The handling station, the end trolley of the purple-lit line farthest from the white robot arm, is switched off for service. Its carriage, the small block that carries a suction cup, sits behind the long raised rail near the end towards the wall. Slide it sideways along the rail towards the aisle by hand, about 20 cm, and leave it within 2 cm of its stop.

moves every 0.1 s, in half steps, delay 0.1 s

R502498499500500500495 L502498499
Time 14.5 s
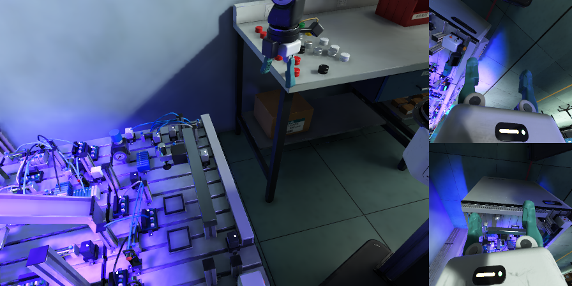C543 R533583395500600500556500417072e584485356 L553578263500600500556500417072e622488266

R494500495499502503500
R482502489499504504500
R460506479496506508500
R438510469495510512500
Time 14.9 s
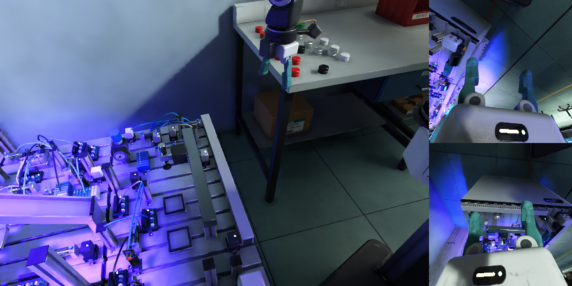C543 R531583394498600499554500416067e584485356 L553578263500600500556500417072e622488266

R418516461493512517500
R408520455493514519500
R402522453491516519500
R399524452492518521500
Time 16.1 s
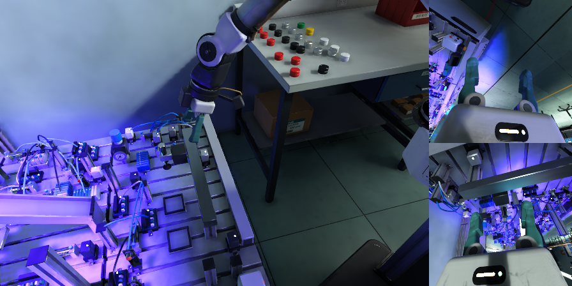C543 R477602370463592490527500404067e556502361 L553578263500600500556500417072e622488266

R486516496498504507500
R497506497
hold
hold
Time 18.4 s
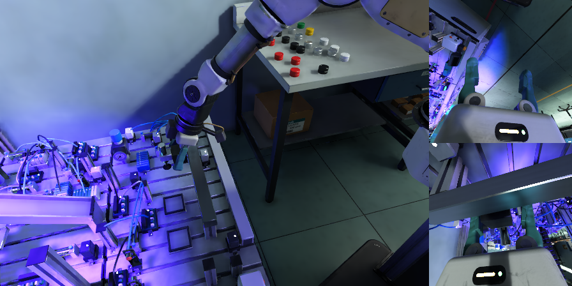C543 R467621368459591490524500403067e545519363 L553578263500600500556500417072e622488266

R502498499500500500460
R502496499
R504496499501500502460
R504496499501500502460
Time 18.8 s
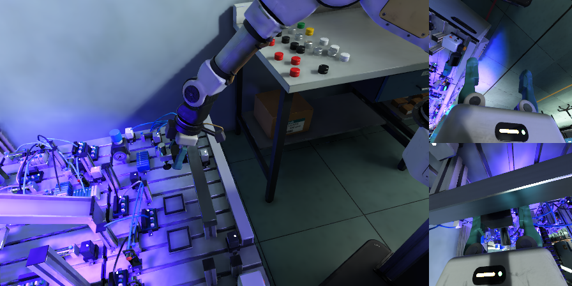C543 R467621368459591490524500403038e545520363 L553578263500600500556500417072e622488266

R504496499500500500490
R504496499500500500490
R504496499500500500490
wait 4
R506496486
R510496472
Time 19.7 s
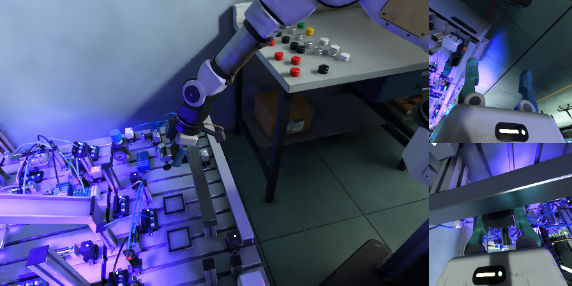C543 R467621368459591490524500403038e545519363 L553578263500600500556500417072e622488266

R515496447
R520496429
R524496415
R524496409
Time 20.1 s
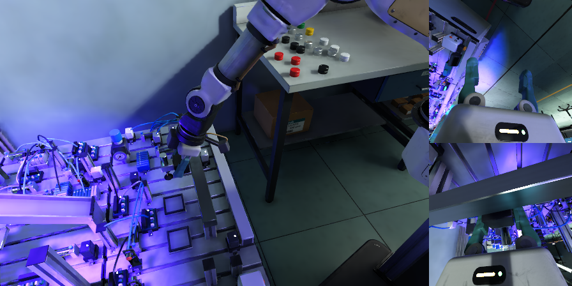C543 R469621357458590491523501403038e545517358 L553578263500600500556500417072e622488266

R525496406
R526498408
R524498409
R524498411
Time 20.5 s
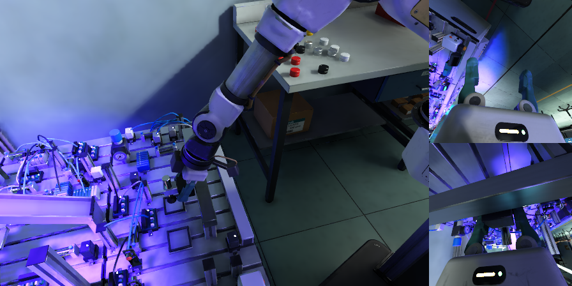C543 R474621338458591493522502402038e545512343 L553578263500600500556500417072e622488266

R521498420
R519498433
R514498452
R510498465
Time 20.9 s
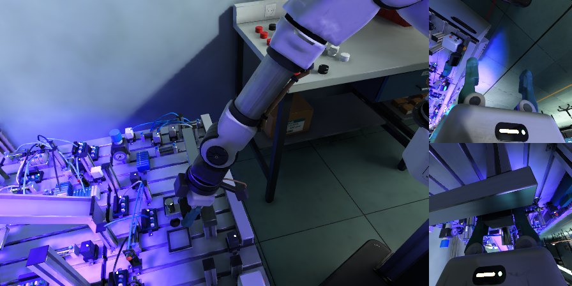C543 R477621326458591493522502402038e546511335 L553578263500600500556500417072e622488266

R507498481
hold
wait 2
R503498497496496499528
hold
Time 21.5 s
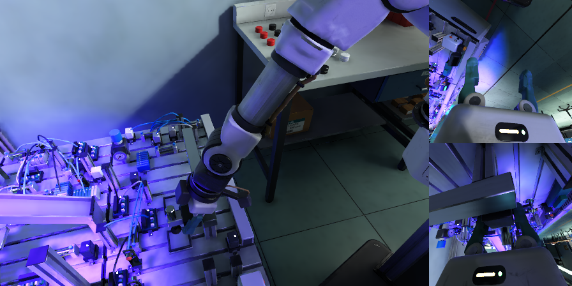C543 R478621323458591492522502402038e547511332 L553578263500600500556500417072e622488266

hold
hold
hold
hold
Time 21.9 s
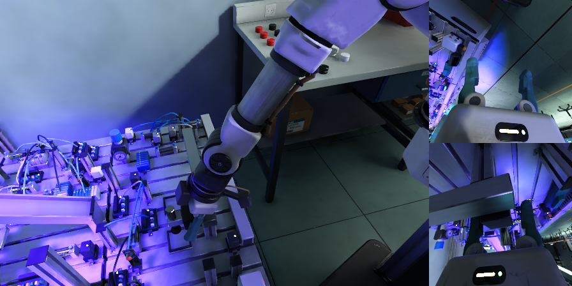C543 R478621322459591491523501403066e547511333 L553578262500600500556500417072e622488266

R506488500
R513472502
R525448505
R537424510
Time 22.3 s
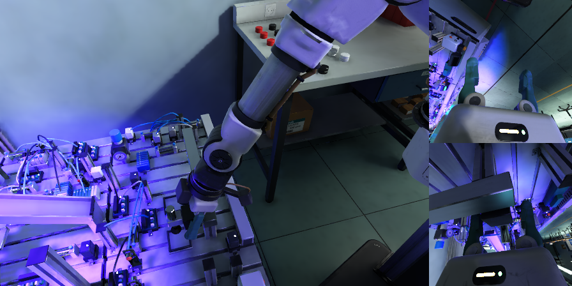C543 R479619323459591490524500403066e548509334 L553578263500600500556500417072e622488266

R543410510
R545404509
R540416508
R532434507
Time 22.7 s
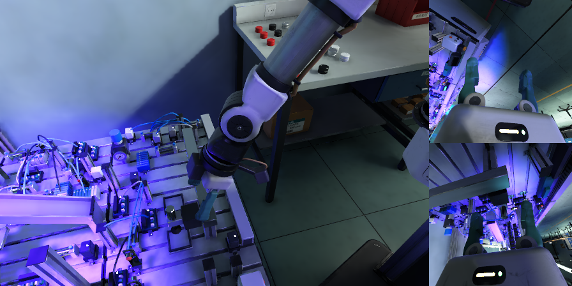C543 R486603324458590490524500403066e559497335 L553578263500600500556500417072e622488266

R520458504
hold
R504494501
hold
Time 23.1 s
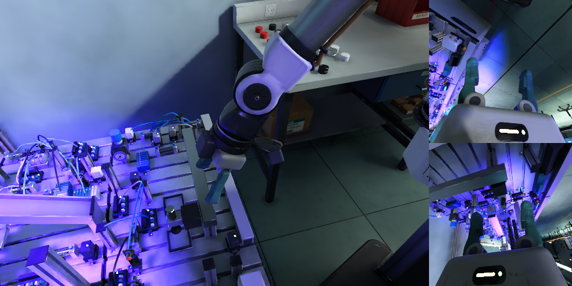C543 R490594325459590490524500403066e567491335 L553578263500600500556500417072e622488266

hold
hold
hold
hold
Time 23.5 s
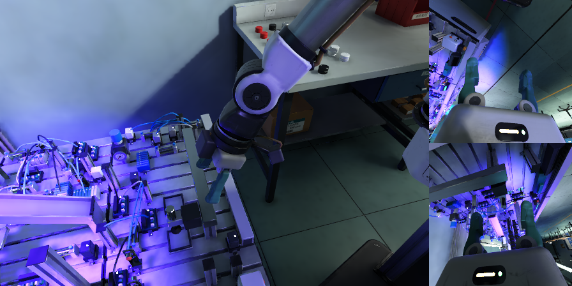C543 R490594326459591490524500403066e567491335 L553578263500600500556500417072e622488266

hold
hold
hold
hold
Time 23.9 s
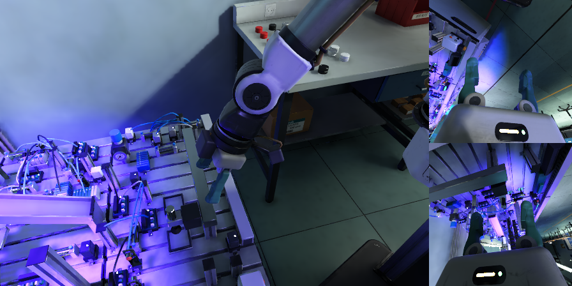C543 R490594326459591490524500403066e567491335 L553578263500600500556500417072e622488266

done
